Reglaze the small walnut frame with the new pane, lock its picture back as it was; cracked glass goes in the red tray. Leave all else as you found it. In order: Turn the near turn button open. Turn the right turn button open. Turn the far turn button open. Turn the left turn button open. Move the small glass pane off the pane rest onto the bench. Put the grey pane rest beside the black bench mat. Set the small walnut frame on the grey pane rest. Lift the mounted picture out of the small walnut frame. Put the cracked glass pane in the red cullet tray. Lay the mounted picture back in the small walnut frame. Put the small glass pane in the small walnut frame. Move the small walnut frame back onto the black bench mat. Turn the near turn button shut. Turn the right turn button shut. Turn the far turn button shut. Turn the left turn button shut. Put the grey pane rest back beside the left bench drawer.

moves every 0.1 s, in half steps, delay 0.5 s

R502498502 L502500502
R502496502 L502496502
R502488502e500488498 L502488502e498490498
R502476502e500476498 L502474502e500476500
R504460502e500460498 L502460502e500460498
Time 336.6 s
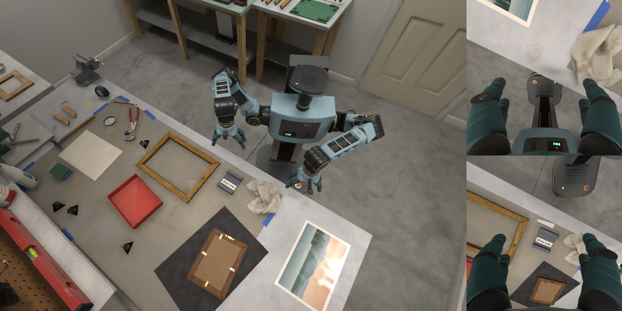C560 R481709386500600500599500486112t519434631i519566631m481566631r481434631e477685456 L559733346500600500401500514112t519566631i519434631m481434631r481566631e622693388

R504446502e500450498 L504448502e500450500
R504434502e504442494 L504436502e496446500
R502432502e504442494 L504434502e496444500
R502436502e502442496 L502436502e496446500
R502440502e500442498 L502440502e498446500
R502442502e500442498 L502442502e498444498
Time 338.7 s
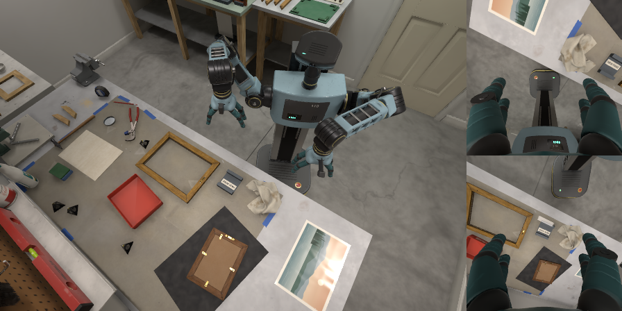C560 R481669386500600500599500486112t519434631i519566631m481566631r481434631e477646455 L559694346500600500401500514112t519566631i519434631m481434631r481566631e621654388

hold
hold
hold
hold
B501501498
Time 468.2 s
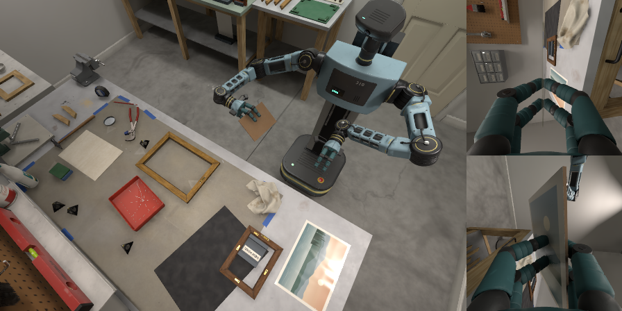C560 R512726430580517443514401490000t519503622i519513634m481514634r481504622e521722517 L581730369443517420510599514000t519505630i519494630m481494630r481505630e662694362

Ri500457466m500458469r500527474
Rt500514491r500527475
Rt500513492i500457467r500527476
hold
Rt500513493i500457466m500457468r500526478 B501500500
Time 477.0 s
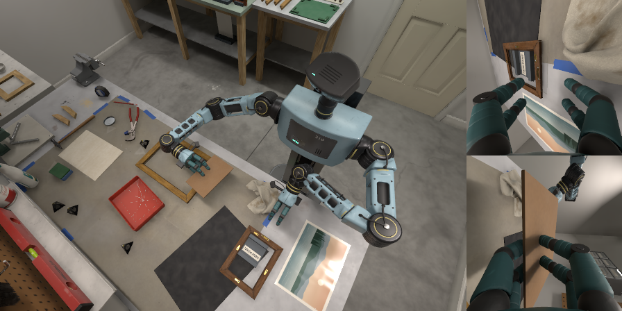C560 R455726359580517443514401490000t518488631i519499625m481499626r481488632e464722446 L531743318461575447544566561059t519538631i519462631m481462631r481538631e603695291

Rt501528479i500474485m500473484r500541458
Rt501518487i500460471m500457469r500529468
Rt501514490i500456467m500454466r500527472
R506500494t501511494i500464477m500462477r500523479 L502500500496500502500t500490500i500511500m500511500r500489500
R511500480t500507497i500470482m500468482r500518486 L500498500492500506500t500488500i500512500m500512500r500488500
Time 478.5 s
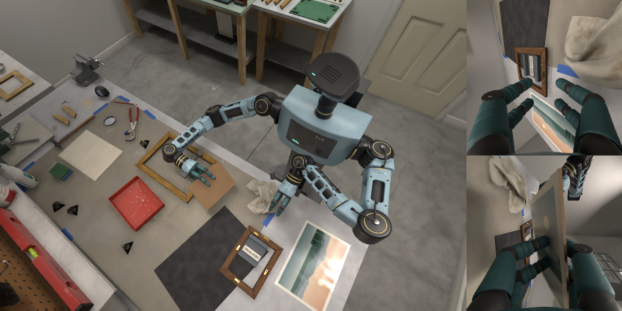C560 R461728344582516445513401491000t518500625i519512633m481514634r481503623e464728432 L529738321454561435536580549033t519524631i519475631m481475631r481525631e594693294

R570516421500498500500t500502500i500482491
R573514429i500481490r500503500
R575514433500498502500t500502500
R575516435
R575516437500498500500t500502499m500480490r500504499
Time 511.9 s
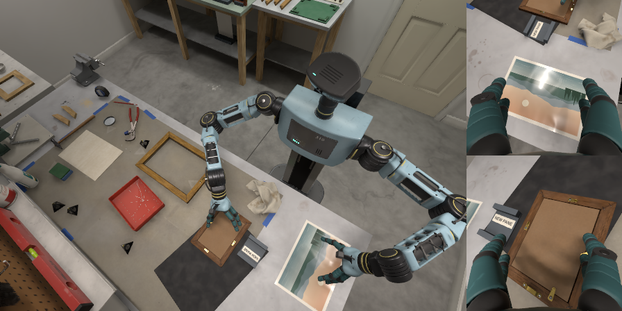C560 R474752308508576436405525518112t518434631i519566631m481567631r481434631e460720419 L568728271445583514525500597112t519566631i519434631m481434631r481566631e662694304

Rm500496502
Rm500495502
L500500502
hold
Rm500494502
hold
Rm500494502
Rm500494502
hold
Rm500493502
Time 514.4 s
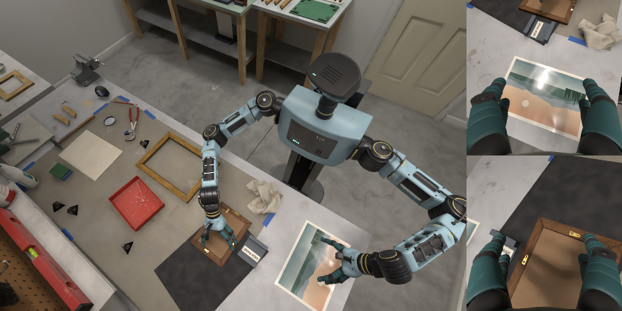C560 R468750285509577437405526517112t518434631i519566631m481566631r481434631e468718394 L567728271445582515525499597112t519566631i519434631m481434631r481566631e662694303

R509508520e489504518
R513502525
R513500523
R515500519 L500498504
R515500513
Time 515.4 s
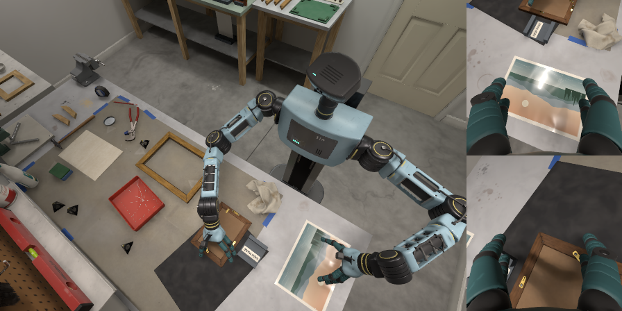C560 R469752280508576436405525518112t518434631i519566631m481567631r481434631e469718392 L568728271445582515525499597112t519566631i519434631m481434631r481566631e662694303

R508482502
R538482504m500498501
R572488505
R600496506m500501500
R614498509m500501500
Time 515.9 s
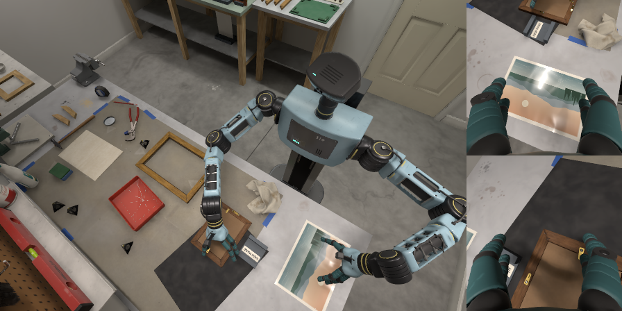C560 R471752281508576436405525518112t518434631i519566631m481567630r481434631e469719392 L568728271445582515525499597112t519566631i519434631m481434631r481566631e662694303

R618498509
R612498507e517508481
R582498506
R546500504
R518506505
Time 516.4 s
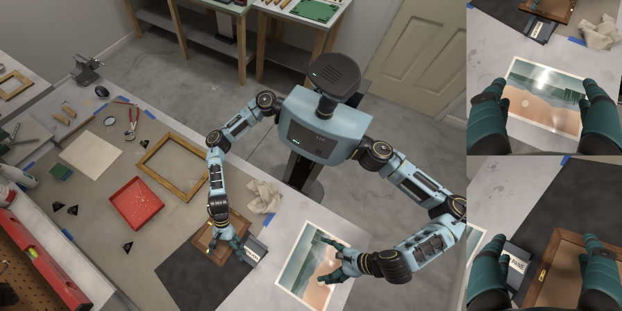C560 R482750281508576436405525518112t518434631i519566631m481566631r481434631e470720392 L568728271445582515525499597112t519566631i519434631m481434631r481566631e662694303

R504516504
R492514508
R481510513
R477502515
R481500517
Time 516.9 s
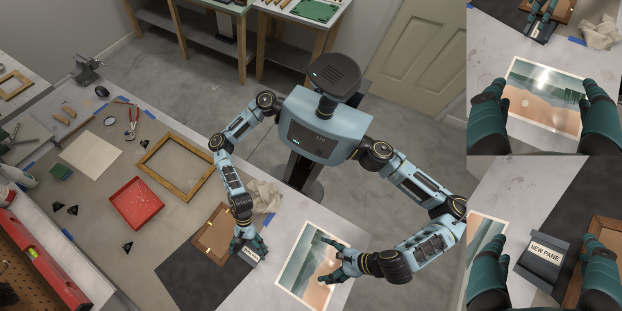C560 R499750282508576436405525518112t518434631i519566631m481566631r481434631e472721389 L568728271445582515525499597112t519566631i519434631m481434631r481566631e662694303

R485500517m500501499
R489500520
R493500522
R495498522m500502499
R499498516
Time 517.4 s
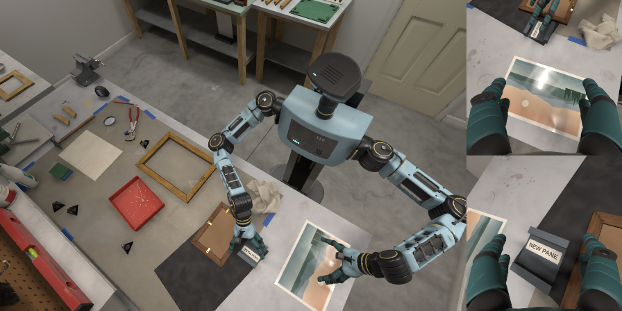C560 R497752283508576436405525518112t518434631i519566631m481565632r481434631e471722392 L568728271445582515525499597112t519566631i519434631m481434631r481566631e662694303

Rm500502499
Rm500502499
R500500504
hold
hold
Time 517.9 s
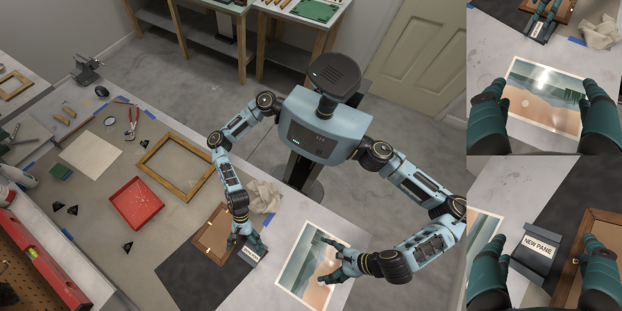C560 R495752287508576436405525518112t518434631i519566631m481565631r481434631e469723395 L568728271445582515525499597112t519566631i519434631m481434631r481566631e662694303

hold
hold
R496500506 L498498504
Rm500500501
hold
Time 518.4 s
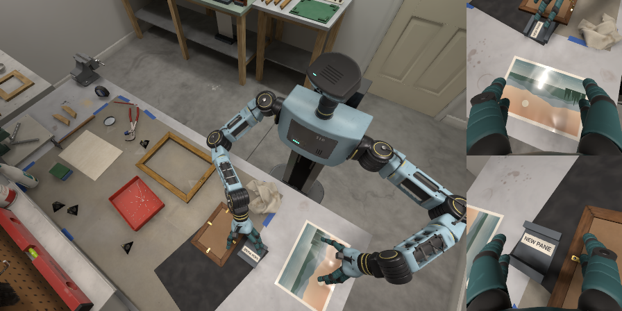C560 R496752287508576436405525518112t518434631i519566631m481567630r481434631e469723395 L568728271445582515525499597112t519566631i519434631m481434631r481566631e662694303

hold
L500498504
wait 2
L500498504498500500500
R500496502
R500490502500502500500
R500480502m500499499
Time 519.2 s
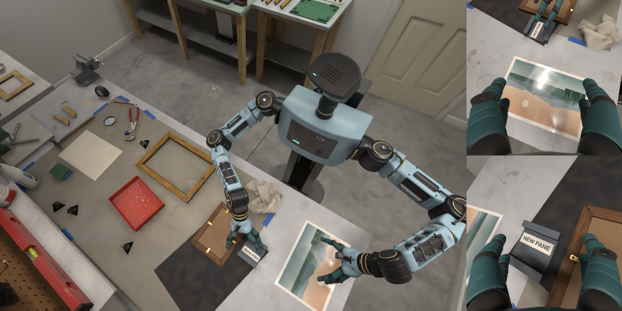C560 R495752288508576436405525518112t518434631i519566631m481567631r481434631e469723395 L567728271445582515525499597112t519566631i519434631m481434631r481566631e662694303

R500464504
R502452504502498500500t500505500i500494500m500494500r500506500
R506442504506490508500t500511500i500488500m500488500r500512500
R512442505513480517500t500511500i500489500m500488500e499452468
R520456507521464529500t500510499i500489499m500489499r500510499
R526476509530452535500t500510499i500489499m500489499r500510499
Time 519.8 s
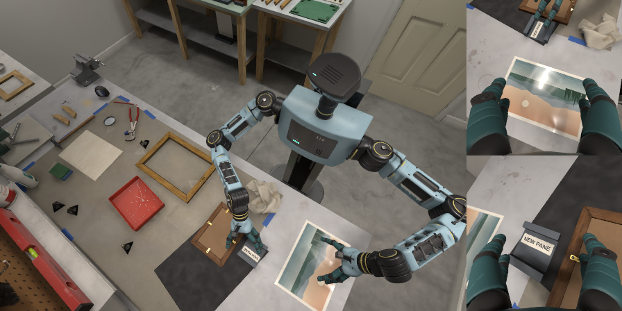C560 R495750288508576436405525518112t518434631i519566631m481566631r481434631e469722395 L567728271445582514525500597112t519566631i519434631m481434631r481566631e662694303

R532490509534440540500t500511500i500489500m500488500r500511500
R532498511536436540500t500512500i500488500m500487500r500512500
R534500511538432536500t500512500i500488500m500487500r500512500
R534502511539430534500t500512500i500488500m500488500r500511500
R534502511539428528500t500505500i500495500m500495500r500505500
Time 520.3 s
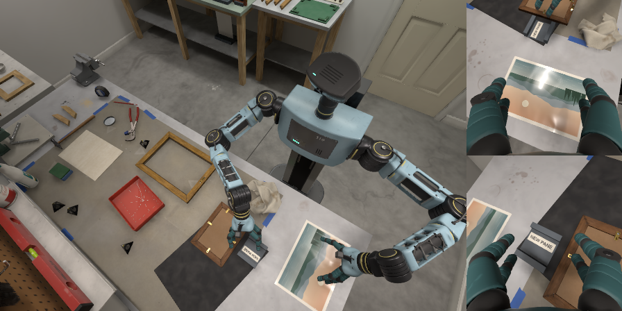C560 R498741288507583445401511505083t518451631i519550631m481550631r481449631e469714389 L567728272445582514525500597112t519566631i519434631m481434631r481566631e662693303

R534502509539428524500t500504500i500495500m500496500r500505500
R534502509539428520500m500497500
R532502509537430516500t500509498i500487498m500487498r500513498
R526502509532442511500t500503499i500496499m500496499r500504499
R518500509524456507500t500498500i500501500m500502500r500500501
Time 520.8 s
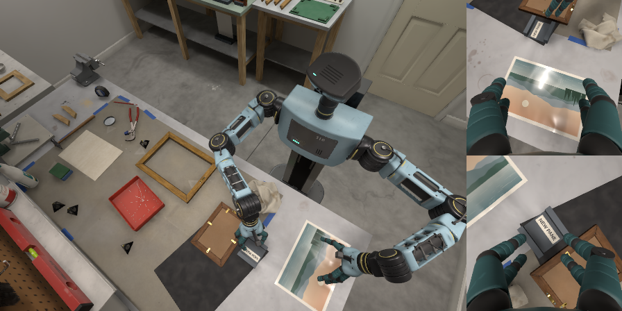C560 R504742291504596471409492459051t518468631i519534631m481533631r481465631e476705377 L567728271445583514525500597112t519566631i519434631m481434631r481566631e662693303

R512500507514474505500i500504501r500497501 L500498504
R506500506508486502500m500504501
Rr500499500
hold
hold
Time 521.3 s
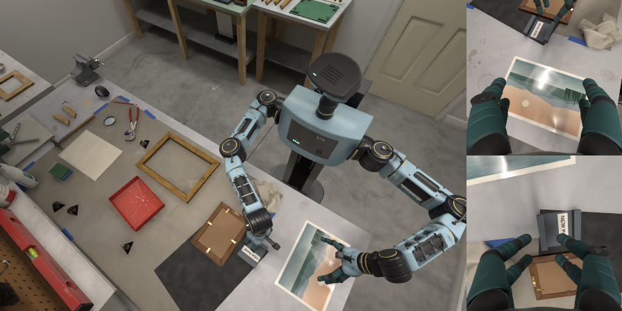C560 R510742292501600497436498423040t518472630i519528630m481527630r481472631e488700367 L567728271445582514525500597112t519566631i519434631m481434631r481566631e662693303

hold
R500512502
R500528502500498500500
R500554502
R498572500498496500500e502530502
R498576500e502528502
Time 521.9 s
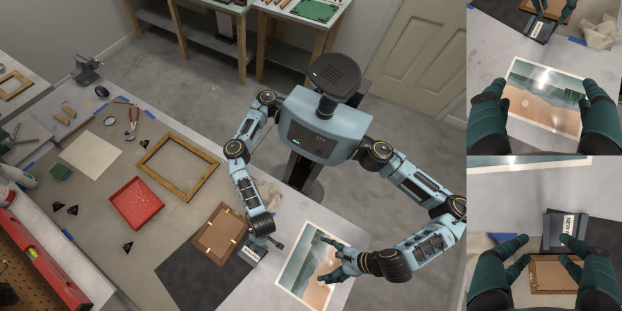C560 R510743293500600500441500419045t518469631i519530631m481531631r481470631e490699366 L567728272445582514525500597112t519566631i519434631m481434631r481566631e662693303

R498568502
R500550504
R500534504
hold
hold
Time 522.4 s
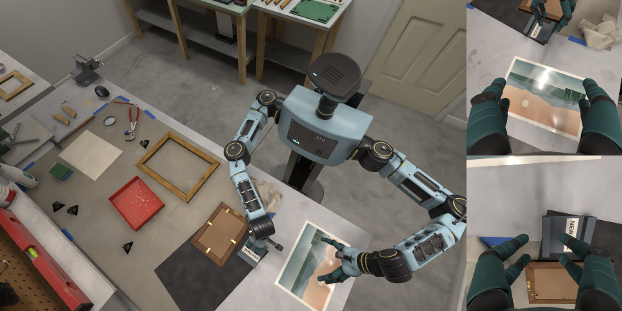C560 R510753292500600500443500418045t518469631i519530631m481531631r481470631e491703366 L568728271445582514525500597112t519566631i519434631m481434631r481566631e662693303

hold
hold
Rt500511500i500488500m500488500r500512500
hold
Rt500512500i500488500m500488500r500513500
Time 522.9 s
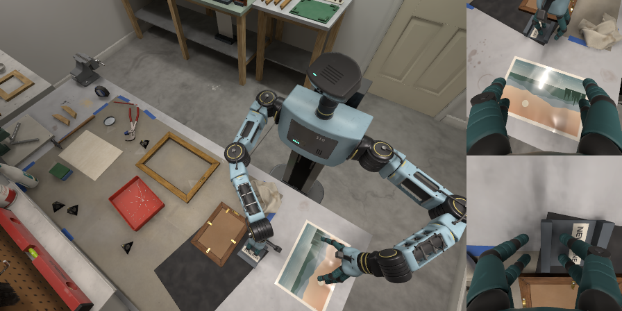C560 R510760292500600500443500418045t518469631i519530631m481531631r481470631e491706367 L567728272445582514525500597112t519566631i519434631m481434631r481566631e662693303

Rt500511500i500488500m500488500r500512500
Rt500506498i500489496m500489496r500511496
Rt500516493i500474487m500474488r500526487
Rt500523488i500465477m500465478r500535477
Rt500525486i500463475m500463475r500538474
Ri500463474m500463474r500538473
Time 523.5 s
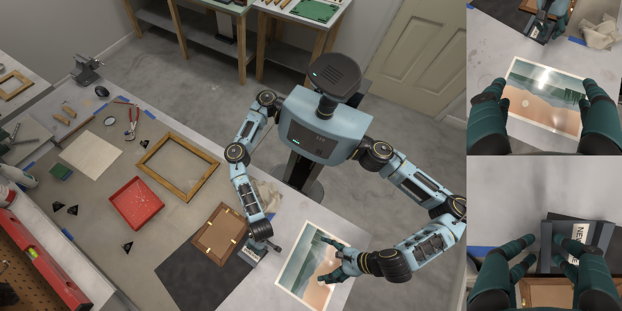C560 R510760292500600500443500418020t518482631i519518631m481519631r481482631e491706367 L567728272445582514525500597112t519566631i519434631m481434631r481566631e662693303

R500492502m500463473
R500480502t500524486
R500462504
R498442506
R497428512
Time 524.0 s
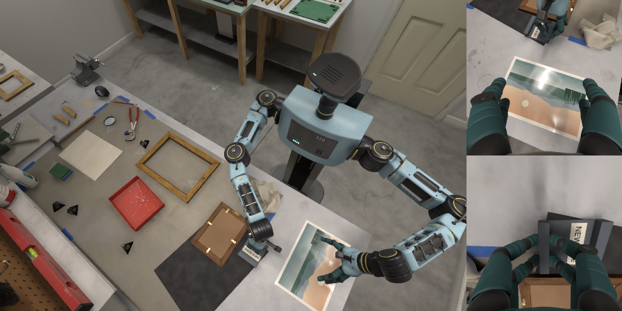C560 R510760292500600500443500418009t518487629i519513630m481513630r481488630e491706367 L567728272445582514525500597112t519566631i519434631m481434631r481566631e662693303

R491426530
R483440559
R472456591
R465472619 L500498504498500498500
R460482634502498500500e406510592
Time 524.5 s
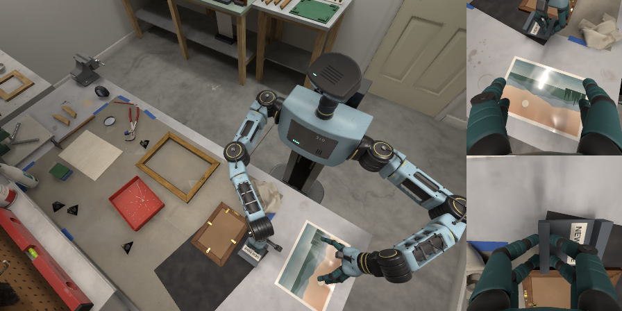C560 R510752292500600499443500418009t518487629i519513630m481513630r481488630e490703367 L567728271445582514525500597112t519566631i519434631m481434631r481566631e662693303

R458486642e409504604
R458488644e417492610
R458490644e427486615
R458490644e437488621
R458490644e446492628
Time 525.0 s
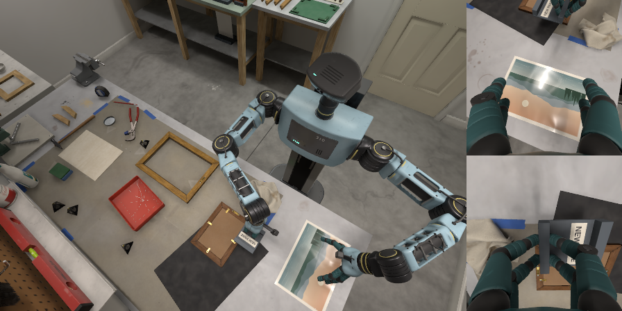C560 R505744309500600498443498418009t518487629i519513630m481513630r481488630e475703379 L568728272446583514525500597112t519566631i519434631m481434631r481566631e662693303

R458488644
R458490644
R458488642
R460490640
R465490625
